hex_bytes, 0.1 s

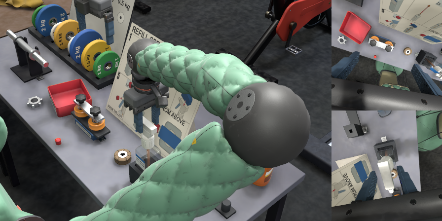R -41 794 902, 0 100 0, -76 0 -65, 43. L -196 668 1157, 0 100 0, 74 0 -67, 110. Camera 1028, 1 64 77, 100 -1 0

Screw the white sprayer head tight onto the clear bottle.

8018027A68008027229BB800800800800800800000
